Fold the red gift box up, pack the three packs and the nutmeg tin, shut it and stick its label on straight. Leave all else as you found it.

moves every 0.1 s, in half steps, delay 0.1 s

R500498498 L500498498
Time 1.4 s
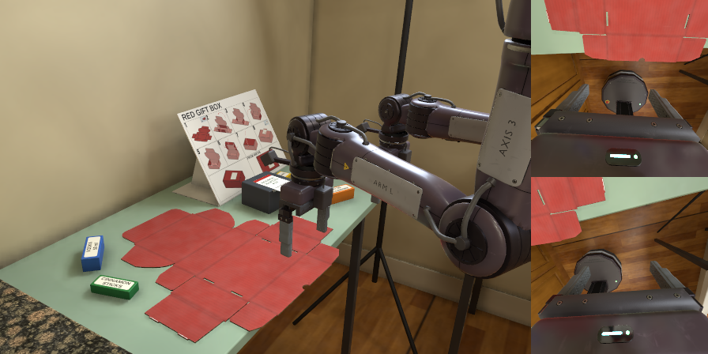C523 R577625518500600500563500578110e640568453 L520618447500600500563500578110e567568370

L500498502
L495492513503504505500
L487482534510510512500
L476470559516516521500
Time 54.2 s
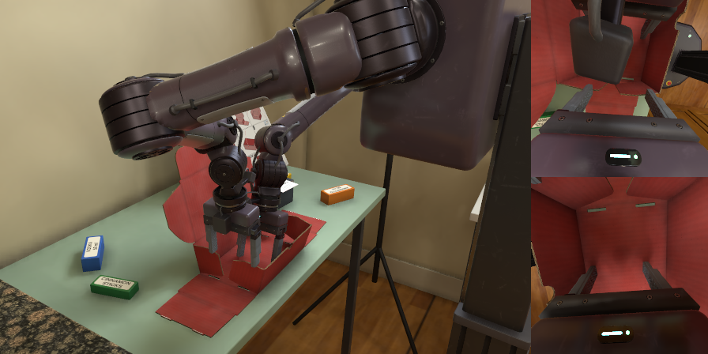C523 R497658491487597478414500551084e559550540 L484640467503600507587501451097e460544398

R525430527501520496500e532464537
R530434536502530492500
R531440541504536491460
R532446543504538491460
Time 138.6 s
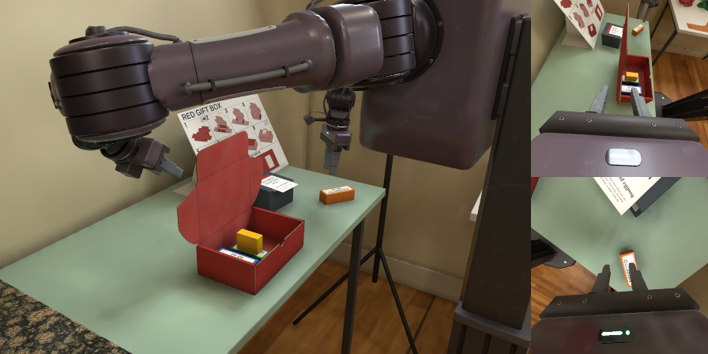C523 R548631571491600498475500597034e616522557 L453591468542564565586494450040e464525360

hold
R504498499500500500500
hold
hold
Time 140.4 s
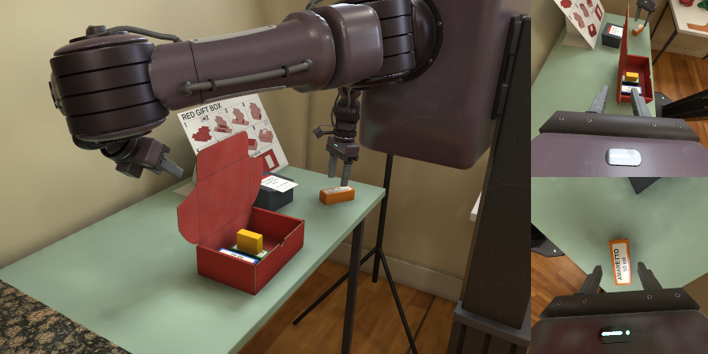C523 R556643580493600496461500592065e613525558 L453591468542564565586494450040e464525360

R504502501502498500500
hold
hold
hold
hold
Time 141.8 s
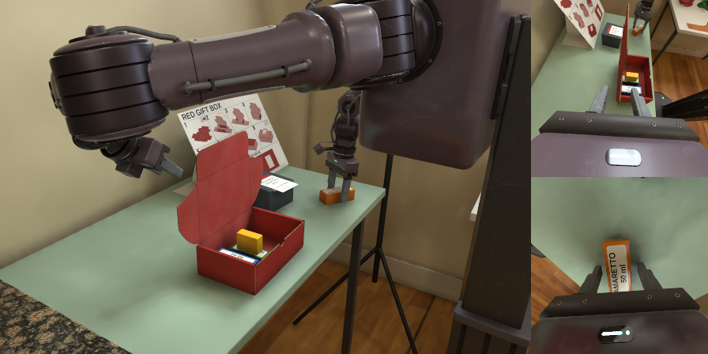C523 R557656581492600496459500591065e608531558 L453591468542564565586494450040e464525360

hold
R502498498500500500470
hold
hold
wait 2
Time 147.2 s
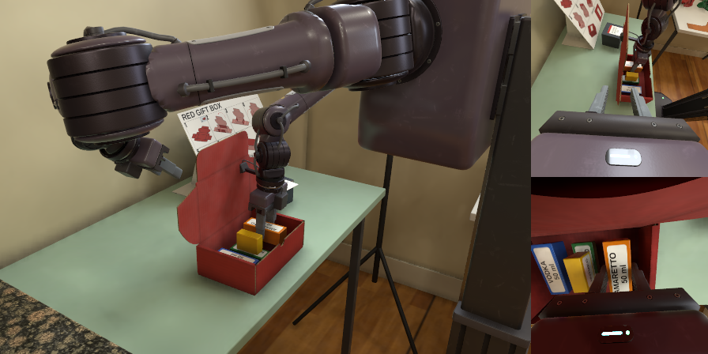C523 R501651510493600504550500587039e559545544 L453591468542564565586494450040e465525360

R504512501500500502508
hold
hold
hold
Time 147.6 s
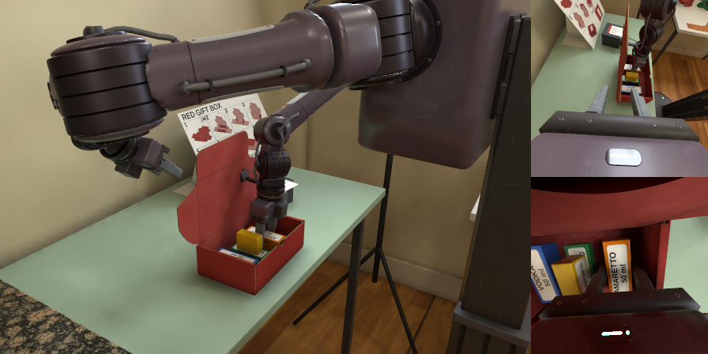C523 R501656510492600504550500587050e559547543 L453591468542564565586494450040e465525360

R502488500
R502476500
R502454500
R506434499500500500509
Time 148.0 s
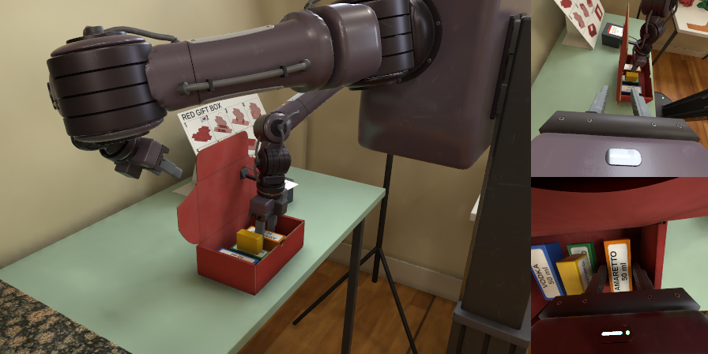C523 R501653510492600504550500587047e560545544 L453591468542564565586494450040e465525360

R512418500500498500500e510460522
R520412502500494502500e519454528
R526426515496486509500e548458538
R531448530495476513500
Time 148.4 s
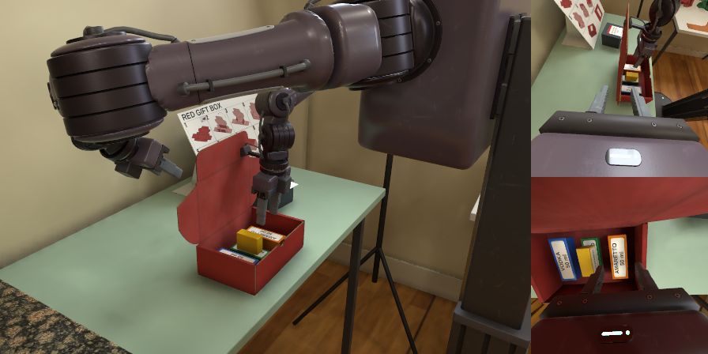C523 R503636510491599504548501588056e563537549 L453591468542564565586494450040e465525360

R531464541495470515500
R531472543495468517500
R529474542495468517500
R529472540495470517500
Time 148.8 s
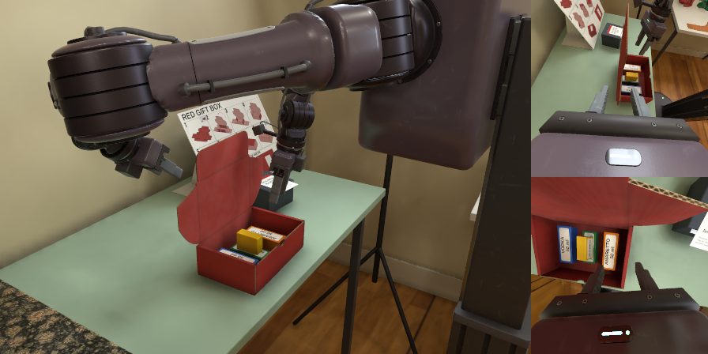C523 R508628517481598498531508595056e582531557 L453591468542564565586494450040e465525360

R529472540494470519500
R529472540494468519500
R527472540497468518500
R521474537497470518500
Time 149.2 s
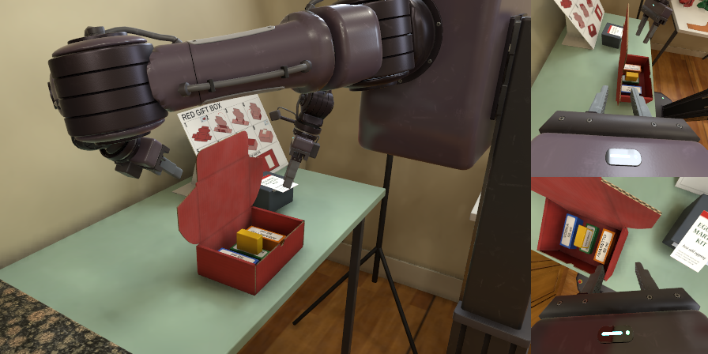C523 R515621527468594487503515599056e603526559 L453591468542564565586494450040e465525360

R516476536495470517500
R510476534495470515500
R502476533495470515500
R492478531495470517500
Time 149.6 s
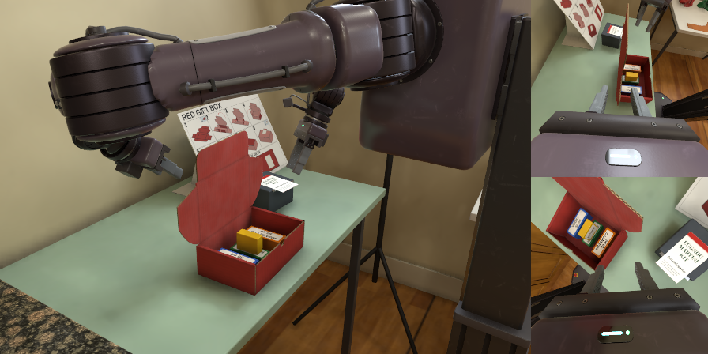C523 R519615535460588475478517596056e615523557 L453591468542564565586494450040e464525360

R484478530495470517500
R476478528497470518500e477492506
R469480525497470518500
R461482523495470517500
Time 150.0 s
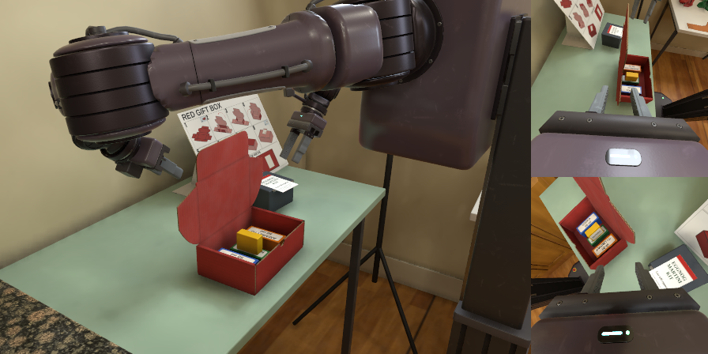C523 R515611542456581462454516587056e615522558 L453591468542564565586494450040e464525360

R457484522495470515500
R453482523495470517500
R453482523495470517500
R455484524497470518500
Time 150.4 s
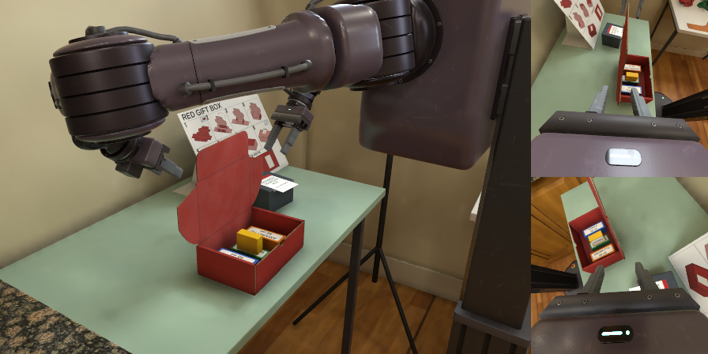C523 R507607547456575450436512575056e603522560 L453591468542564565586494450040e464525360

R455484522497470518500
R457484520495472515500
R468486516496480511500
R482490509498488508500
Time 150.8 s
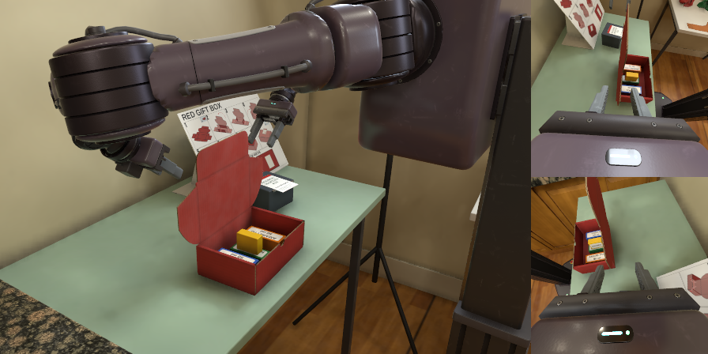C523 R495604553461566436417505556056e585522559 L453591468542564565586494450040e465525360

R493494503501494506500
R498496502
R502498500500498500500
hold
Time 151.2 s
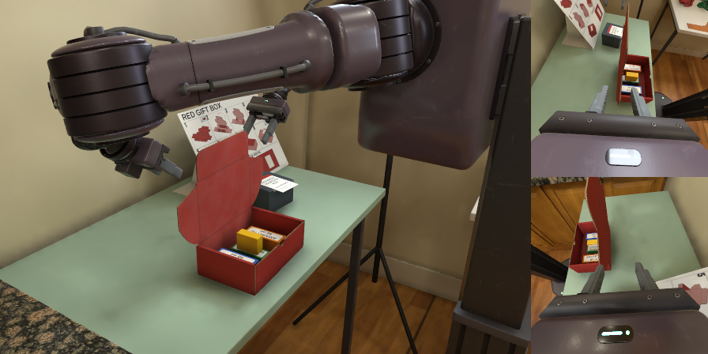C523 R492602555462564434414501551056e580522558 L453591468542564565586494450040e465525360

hold
hold
hold
hold
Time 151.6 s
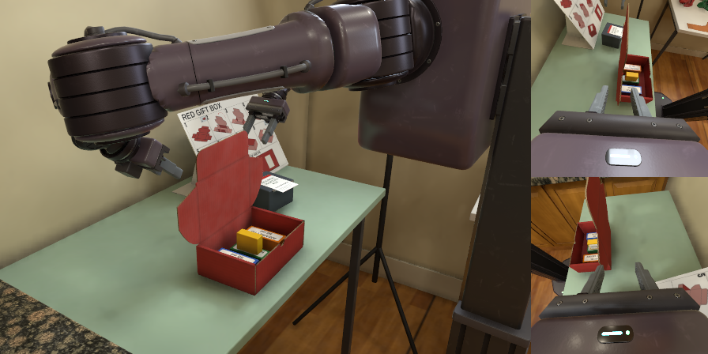C523 R492603555463564433413501550056e578522558 L453591468542564565586494450040e465525360

R503498496
R503498494
R503498496
hold
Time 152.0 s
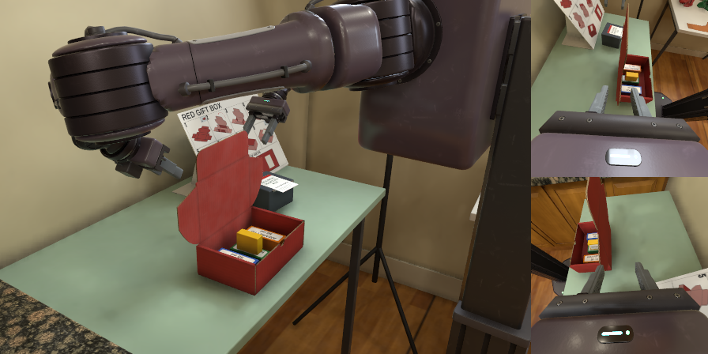C523 R492602555463564433413501550056e579522558 L453591468542564565586494450040e465525360

hold
R501504494 L507504505
R498510489 L514512513
R491520482 L524524523502500502500
R488528475 L534538535501500504484
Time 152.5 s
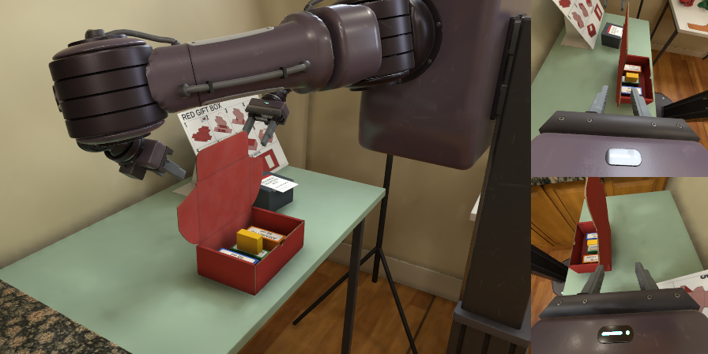C523 R491604553462564433413501550056e579523558 L454593470541564565586495450040e464526360

R486536469498502500500 L540548546
R484538468 L542554555502500502500
R485536471 L539552552
R487530473500500500500 L531542543
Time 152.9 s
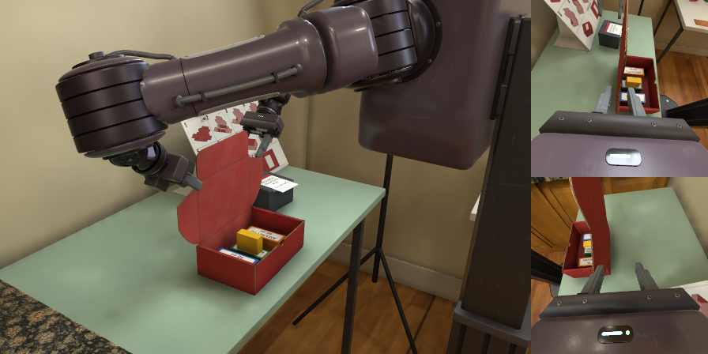C523 R488612547462564433414502551056e576528556 L463604481541564565586497449024e462532367

R494522478500500498500 L521528528
R497512485 L513516515
R500504492 L507506505
hold
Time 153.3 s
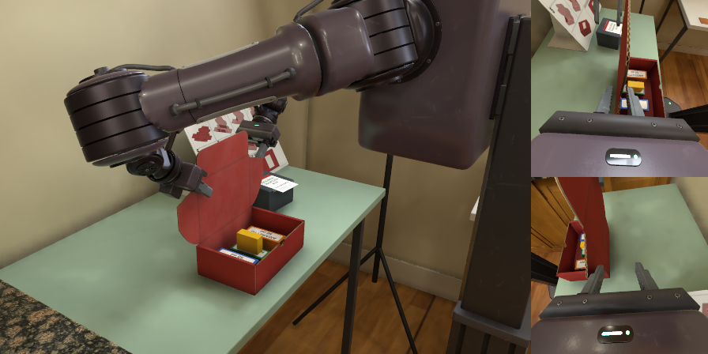C523 R486617543463564433414503550056e573531555 L467610487540564565586497450024e461536373

hold
L500498500500500500476
hold
hold
hold
